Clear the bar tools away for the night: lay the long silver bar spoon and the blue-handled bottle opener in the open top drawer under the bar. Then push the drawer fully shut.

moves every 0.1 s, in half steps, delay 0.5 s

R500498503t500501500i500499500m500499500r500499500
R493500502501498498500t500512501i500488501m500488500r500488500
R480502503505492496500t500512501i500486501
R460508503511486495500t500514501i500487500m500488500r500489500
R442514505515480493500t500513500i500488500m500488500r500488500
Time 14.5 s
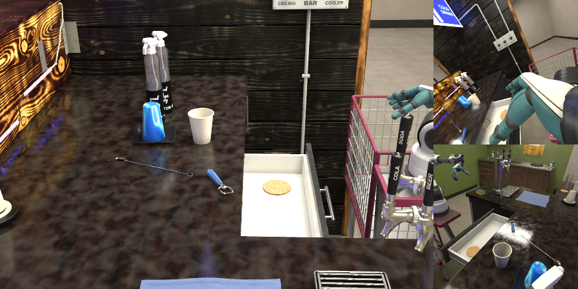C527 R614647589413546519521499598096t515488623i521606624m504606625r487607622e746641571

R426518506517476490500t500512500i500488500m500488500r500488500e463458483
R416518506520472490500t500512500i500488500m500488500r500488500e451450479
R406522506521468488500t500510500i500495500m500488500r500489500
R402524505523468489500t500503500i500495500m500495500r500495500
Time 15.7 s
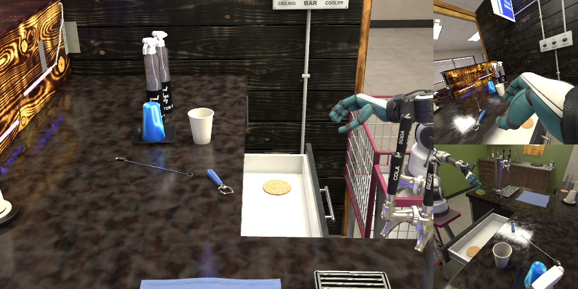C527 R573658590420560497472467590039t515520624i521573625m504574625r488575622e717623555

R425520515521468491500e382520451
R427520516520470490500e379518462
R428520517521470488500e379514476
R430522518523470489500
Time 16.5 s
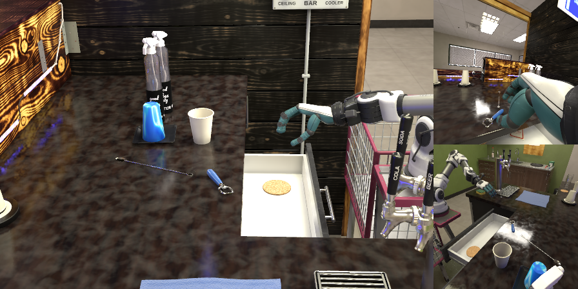C527 R540669594435575486432452555038t515520624i521574626m504573625r488575622e671625537

R441522524520468490500e397504526
R444520523520468490500e401510527
R445522524523470489500e406512530
R446522527523470489500e410510536
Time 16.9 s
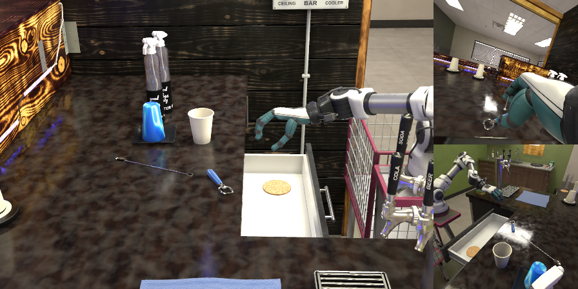C527 R527674598445582485418451531038t515520624i521574626m504573625r488575622e647626538

R448522527520470490500e416514538
R450522528520470490500e417516539
R450522528523470489500e421520541
R453522527521470488500e426522540
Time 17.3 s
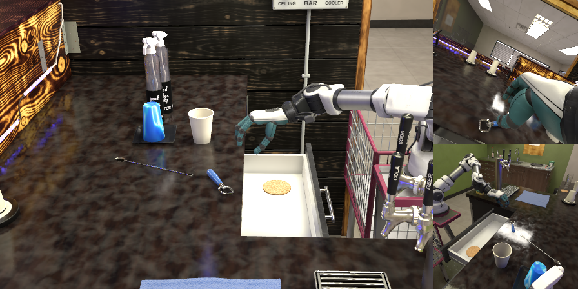C527 R514680602456589488410456504038t515520624i521574626m504573625r488575622e626627544

R454526526521470488500e428528541
R458534524520470490500e433532538
R470542518515478493500e448534527
R482554514508488496500e461538513
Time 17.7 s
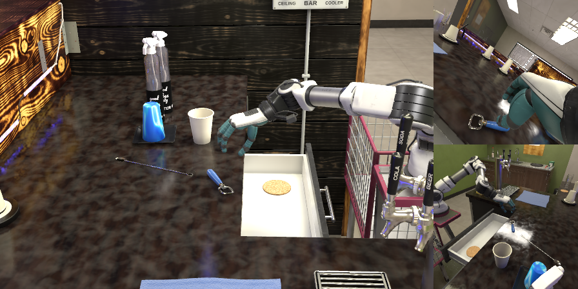C527 R504686608465594494409465478038t515520624i521574626m504573625r488575622e609630552

R492554507503496500500
R499544504
R502524501
R502510501
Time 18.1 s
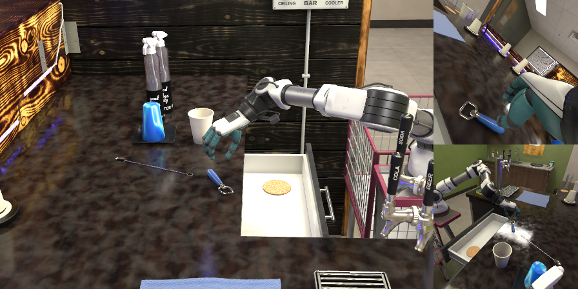C527 R495694613473596501413477456038t515520624i521574626m504573625r488575622e596636560

hold
R503496502
hold
hold
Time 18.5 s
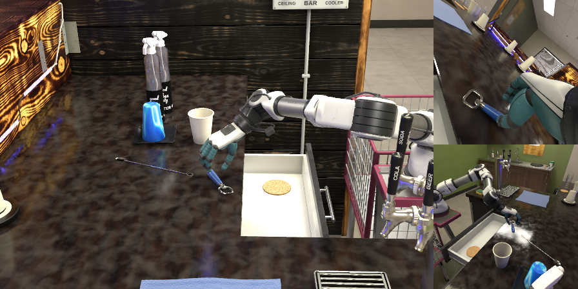C527 R494703614474596502414478454038t515520624i521574626m504573625r488575622e592641560

hold
R503494502
hold
R503494502
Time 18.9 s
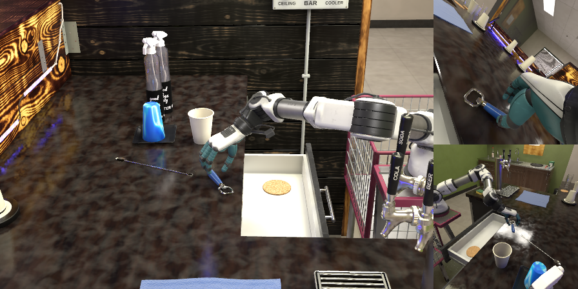C527 R494704614474596502414477454038t515520624i521574626m504573625r488575622e592641560

hold
hold
hold
R503500502
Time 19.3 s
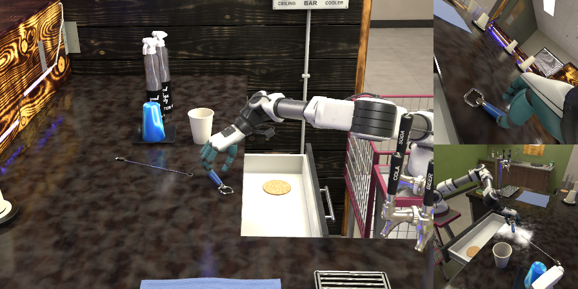C527 R494704614474596502414477454038t515520624i521574626m504573625r488575622e592641560

R503502502
R502504504
R502504504
R500506503
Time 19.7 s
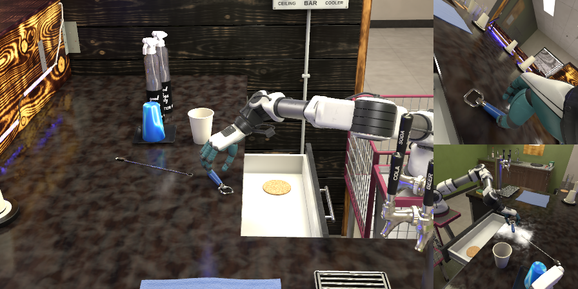C527 R494703614474596502414477454038t515520624i521574626m504573625r488575622e593641560

R500508503
R499508502e494514498
R499508502e494514498
R499508502e494512498
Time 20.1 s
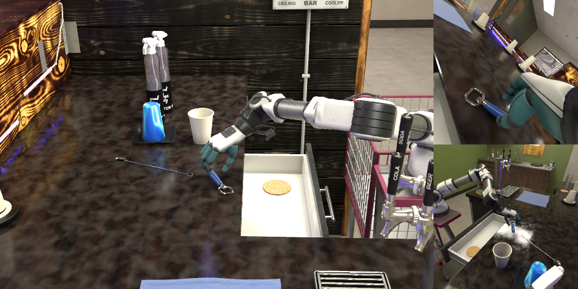C527 R494705614474596502414477454038t515520624i521574626m504573625r488575622e592642560

R500508503
R499508502
R499508502
R499508502
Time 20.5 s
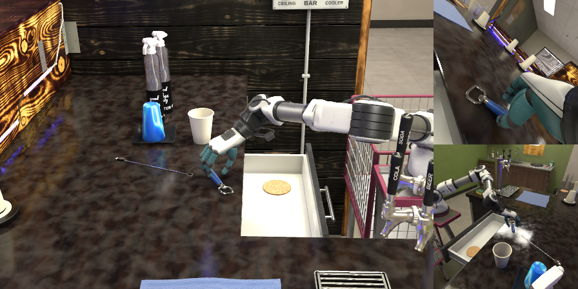C527 R493707614474596502414478454038t515520624i521574626m504573625r488575622e591644560

R499506502
R498506503
R503496502
hold
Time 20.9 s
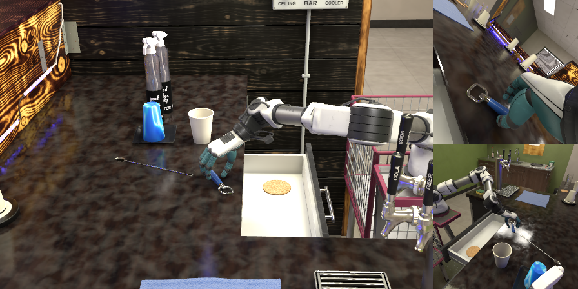C527 R493710614474596502414478454038t515520624i521574626m504573625r488575622e590645560

Rt500499500
hold
hold
hold
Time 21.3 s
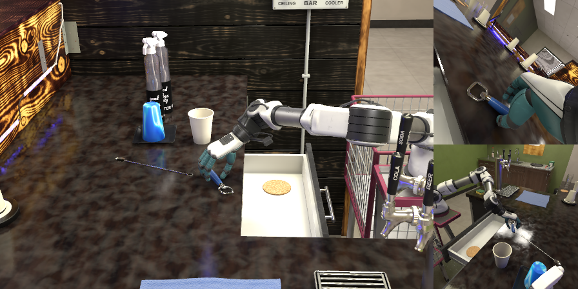C527 R493710614474597502414478454038t515521624i521574626m504573625r488575622e590645560

R502498501t500504500i500494499m500496500r500495500
R502500501
Rt500504500i500495500m500496500r500494500
R502502501t500503500i500497500m500496500r500494500
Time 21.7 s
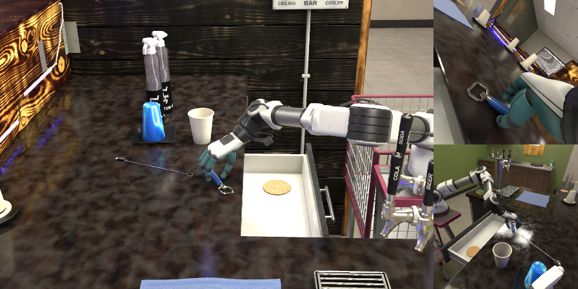C527 R493710614474596502414478454038t515520624i521574626m504573625r488575622e590645560

Rt500503500i500496500m500496500r500494500
R500502503t501503500i500496500m500496500r500494500
R500502503t501503500i500496500m500496500r500494500
R502502501t501503500i500496500m500496500r500494500
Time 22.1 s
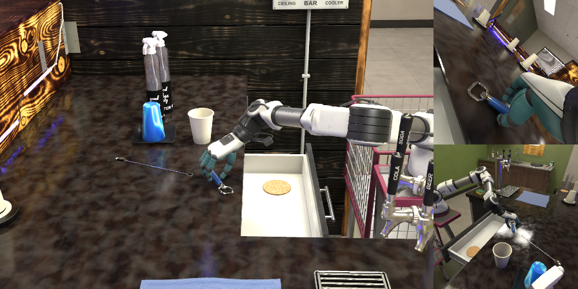C527 R493711614474596502414478454030t515524624i521568625m504569625r488569622e590645560

Ri500496500m500496500r500494500
Rt501498500i500496500m500496500r500499500
Ri500501500m500495500
R502500501t501503500i500499500m500500499r500498499
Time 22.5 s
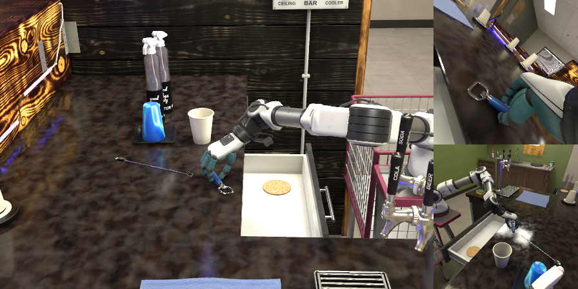C527 R493711614474597502414478454021t515528624i521563625m504564625r488561622e590645560

R502492501t502510498i500495498m500499499
R503480502t502517496i499490497m500497498r500497499
R506460499t501518494i499490496m500495498
R512444497t501515496i500491497e517474497
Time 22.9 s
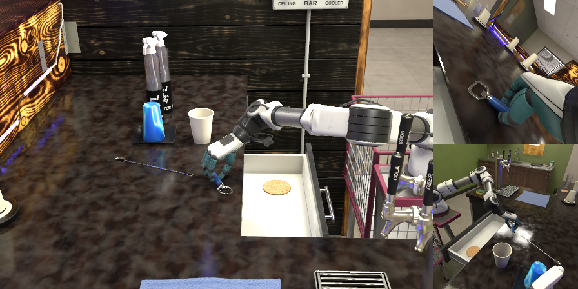C527 R493711614474596502414478454018t514528624i521561625m504560625r487559622e590645560

R528434488498490503500t500511497i500492498m500497499e524466498
R543434482495480506500e527458500
R541442481496480509500t500513497
R529460487496484505500t500515496i500490497m501496499
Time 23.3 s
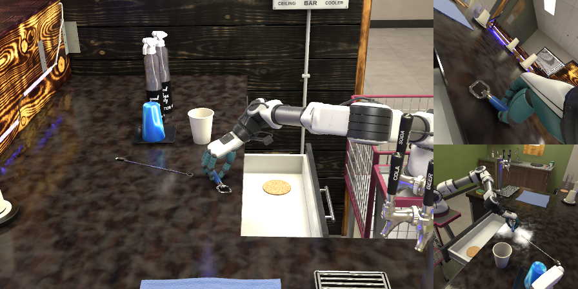C527 R493708614474596502414478454015t515530624i520560625m504560625r487557622e591643560

R518478493498490503500t500513497i500492497
Rt500512497
hold
Ri499493498m500497499
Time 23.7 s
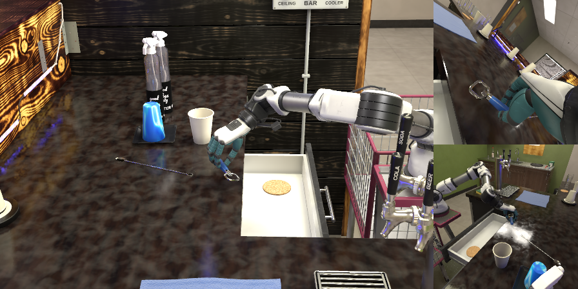C527 R499695610470595497420473446015t515530624i521560626m504560625r487557622e597635560

R504496501
R518500493502498497500
R532502484505496494500
R554506470508492489500e532502469
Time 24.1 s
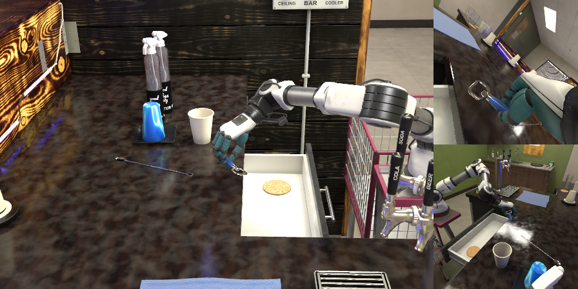C527 R501693609469595495423472443015t515529624i521559625m505560625r487557622e598632560

R572512459512488484500e546504457
R587520449516486482500t499513496e557504450
R589528449516484482500t499515495i500491497m500496498e561506450
R587544449513486482500t500517495i500490497e555516451
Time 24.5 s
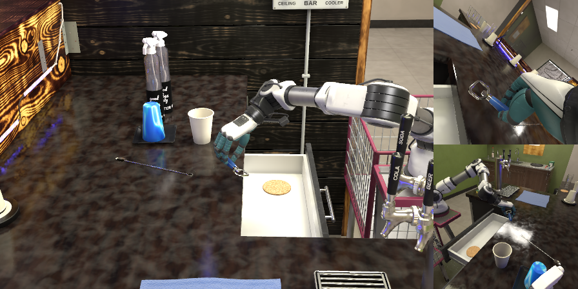C527 R504694607471596496423474442015t515529624i521560626m504560625r487557622e600632559

R576562457512488484500t500518494i499490496m500495498r501498499e545526456
R558582468e525538462
R540596479t500515495i499491497m500496498e505550469
R521606491t500513496i500492497r500499500e484560478
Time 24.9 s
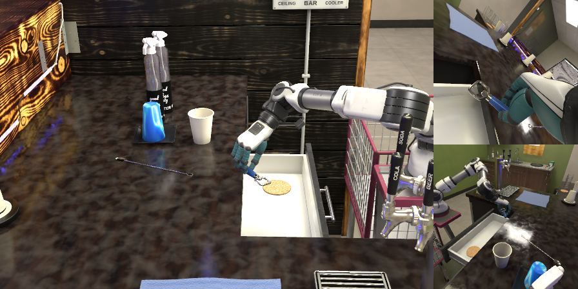C527 R521698597482598504427489432015t515530624i521560626m504560625r487557622e612632549

R508606499t499512497i500493498m500497499e471566486
R500608503e465570490
R498600503t500514496i500492497m500496498r500498499e468568494
R498578503500500500500t501516495i500491497m500495498r500497499e474558496
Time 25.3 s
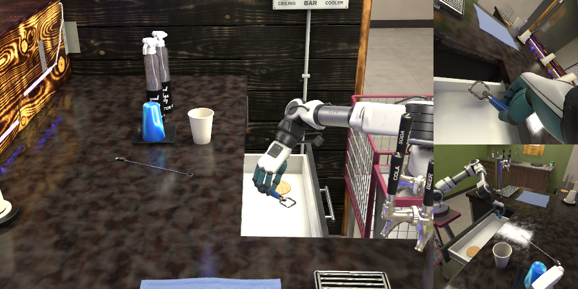C527 R534716590489599508430498428015t515530624i521560625m504560625r488557621e618640541

R497554500t501518494i499490496e481544499
R497538500t500515495i499492497
R496524502t500512497i499493498m501497499
R499512502
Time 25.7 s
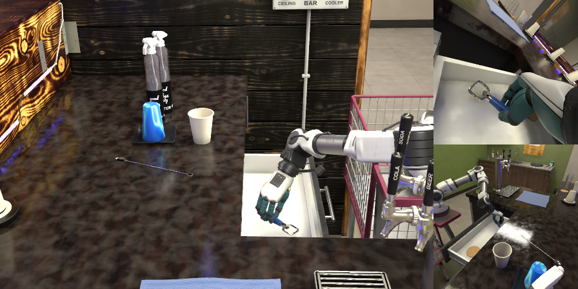C527 R534738590489599508430498428015t514530624i521560625m504560625r487558622e611654538

hold
Rr501498500
hold
Rt500509497i500495498m500497499r500499499
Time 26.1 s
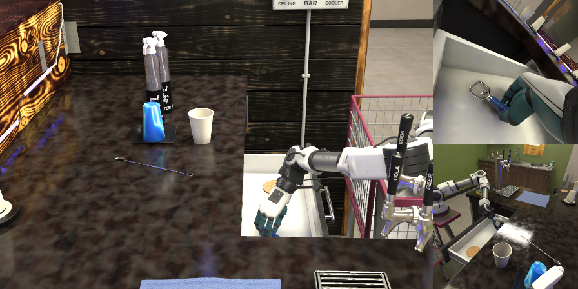C527 R533748590489599508430499428015t514530624i521560625m504560625r487557622e608661538

Rt500503499i500498499m500499499r500499499
Rt500499500i500501500m500501500r500501500
Rt500497500i500503500m500504500r500503500
Rt500495500i500505500m500505500r500506500
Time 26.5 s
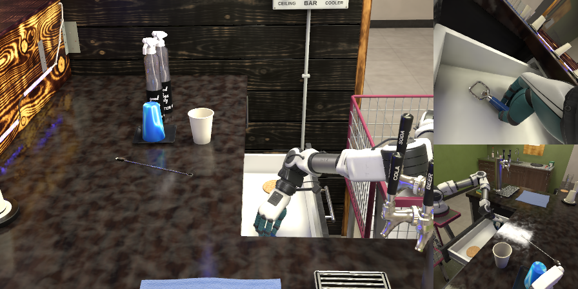C527 R533749590489599508430498428015t514530624i520560625m505560625r488557622e608661538

Rt500491500i500512500m500511500r500514500
Rt501495500i500509500r500511500
Rm500505500r500508500
hold
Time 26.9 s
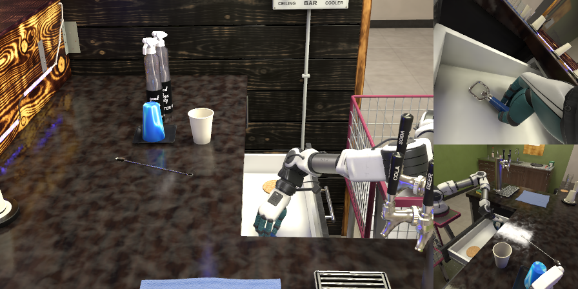C527 R533749590489599508430498428019t514527624i521561625m504562625r488559622e608661538

Rt500501500
R502494501
R502484501
R503468502
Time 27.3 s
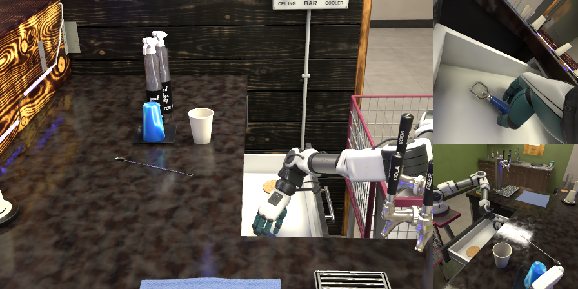C527 R533749590489599508430499428036t515521624i521572625m504572625r487572622e608661538

R506452502e513474499
R509438501499502502500e521464498
R510420500494510505500e531448498
R509402501489518512500e540436499
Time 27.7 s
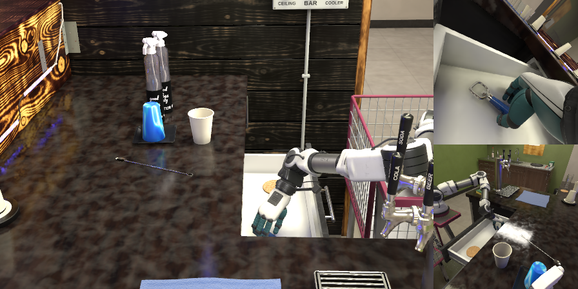C527 R533748590489599508430499428035t515522624i521572625m504572625r487573622e608660538

R506392502485524517500e552430501
R505390504484528518500e556432501
R505396504484528518500e559440501
R505406504485526517500e557450500
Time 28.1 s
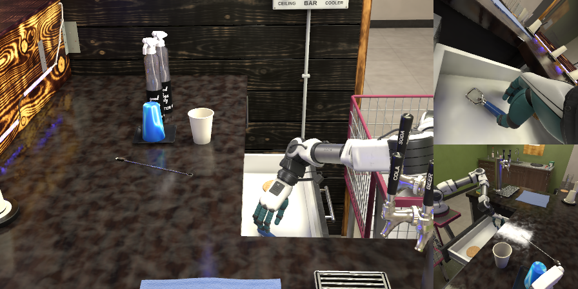C527 R534736590488599507428496430035t515522624i521572625m504572625r487573622e613652538

R503428502488520513500e544464500
R503450502491514509500e532478501
R503472502
R503488502499502502500
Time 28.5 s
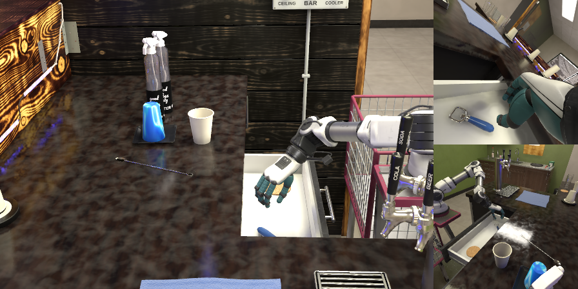C527 R535714590476597500418480446035t515522624i521572625m504572625r487573622e624638538

R502496501
hold
Ri500501500
Rt515505501i501511501m499505501r500501500
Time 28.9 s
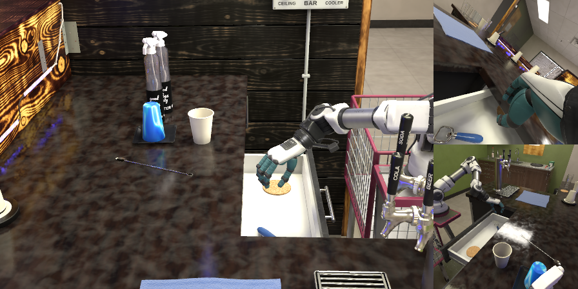C527 R535703590470595497415471457035t515522624i521572625m504572625r487573622e631632539

Rt540526493i502533496m499522503r499512501
Rt550546477i504552486m500556495r498532500
Rt534560461i505554474m501569479r496558485
Rt497560456i504536476m501551475r496554477
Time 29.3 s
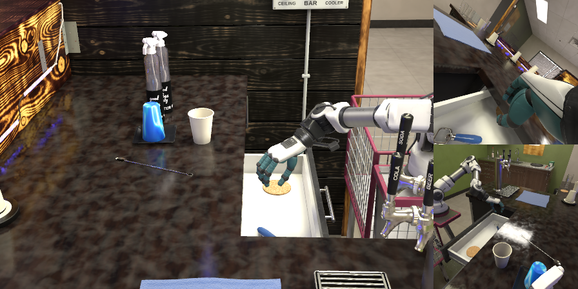C527 R535703590469595497415471457035t515522624i521572625m504572625r487573622e632632539

Rt486538471i502516486r497534478
Rt490515489i500504496m500504496r500509493
Rt497502499i499492507m500496504r500499501
Rt502498501i498470515m500479513r501487509
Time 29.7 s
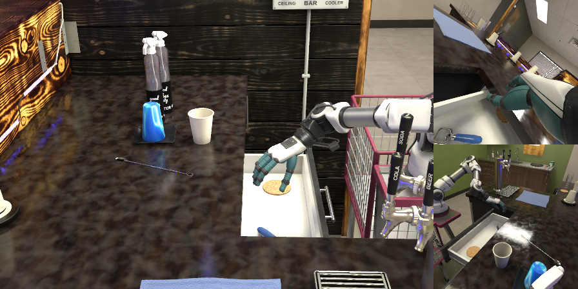C527 R535703590469595497415471457046t570566603i525626612m504629621r485610621e632632539

Rt504496503i497451510m500455513r502467513
Rt505495503i498454499m500446502r503450505
Rt505495503i499471491m500460493r503455495
Rt503497501r502476493
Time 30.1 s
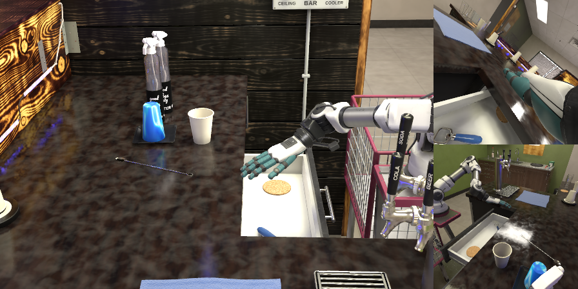C527 R535703590469595497415471457027t558602575i526640601m504649606r483641602e632632539

Rt501498501m500494497r501492496
Rr500497498
R500496503r500498498
R489498509500502500500
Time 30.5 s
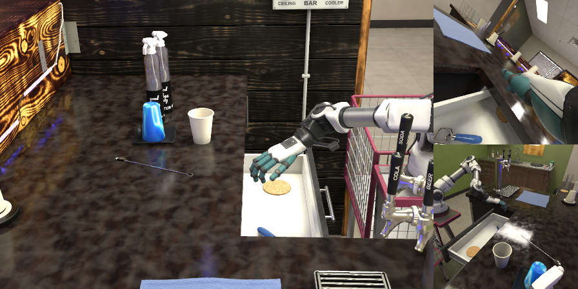C527 R535703590469595497415471457000t563597578i523584607m504590614r486588611e631632539

R474498518499506502500
R454498533500508503500e456516510
R435498544502512501500e439522515
R419500553502514501500e429524523
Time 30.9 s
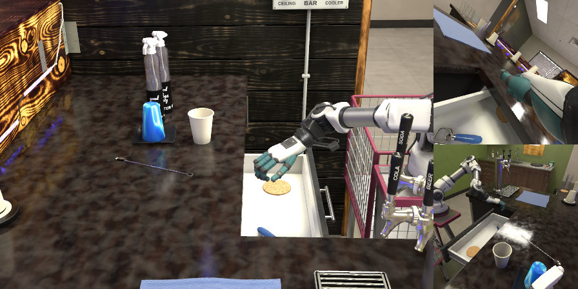C527 R535703590469595497415471457000t564595579i523580605m504584611r487579606e631632539

R416500555500516503500e426524527
R410498558500516503500e426528530
R409498560500516503500e426528533
R409500560502516504500e428530537
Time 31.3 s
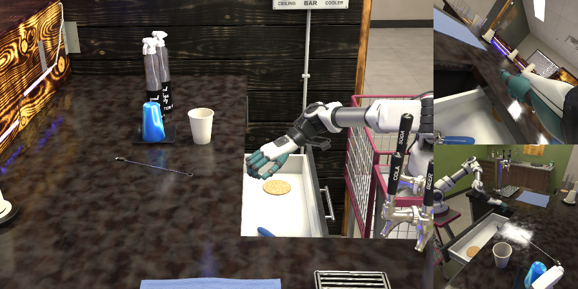C527 R525703596469595499412471462000t564595579i523580605m504584611r487578606e623634541

R410498558502516504500e433530538
R412500557502516504500e436530540
R408500559500518503500e435532544
R408498559500518503500e437532548
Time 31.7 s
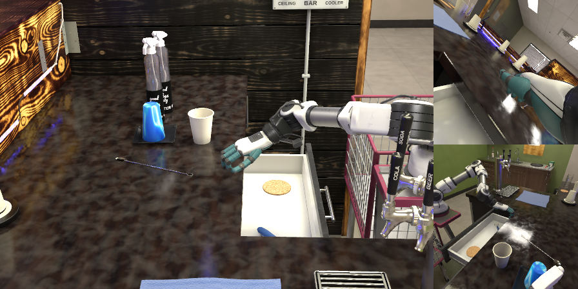C527 R506704607468595503409470472000t564595579i523580605m504584611r487578606e607639548

R408498559502516504500e438532551
R410498558502516504500e443532555
R408500559502516504500e442534559
R408500559502516504500e443536565
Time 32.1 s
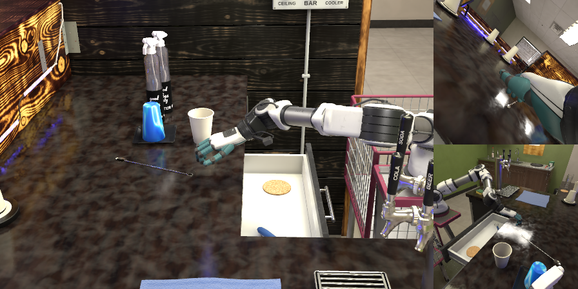C527 R487704620468594507406469482000t564595579i523580605m504584611r487578606e593644557

R410502558502516504500e445538569
R410506558500516503500e446544574
R413512555500516503500
R419518550501514506500
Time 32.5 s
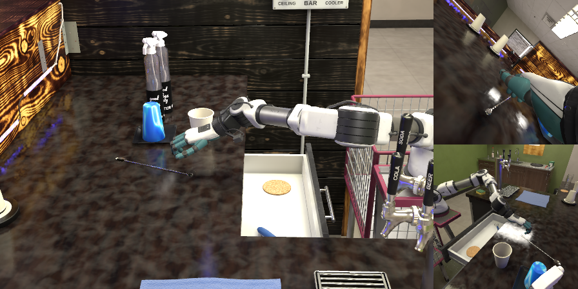C527 R467705632468594512405469493000t564595579i523580605m504584611r487578606e581650569

R428524544501514506500
R449524532502510504500
R467520521500506503500
R486510509
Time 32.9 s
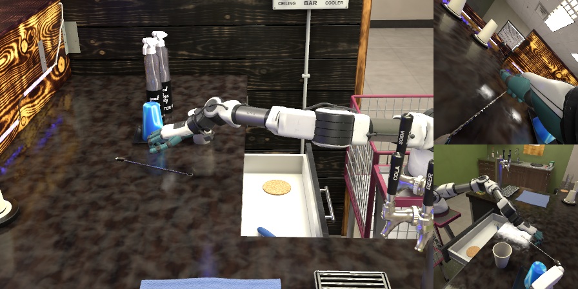C527 R448707644469594517405468504000t564595579i523580605m504584611r487578606e570658585

hold
R502498501502500501500
hold
hold
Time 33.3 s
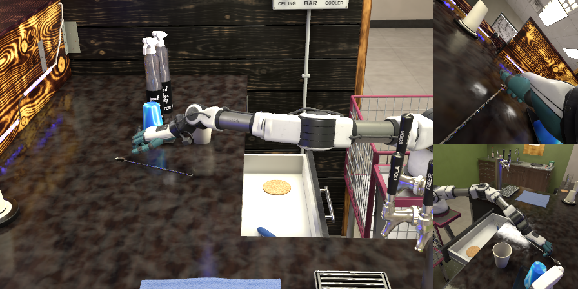C527 R437713651469593520407466511000t564595579i523580605m504584611r487578606e564667597

R506506505507504500500
R509516509514508498500
R505526506511506498500
R504522505506502499500
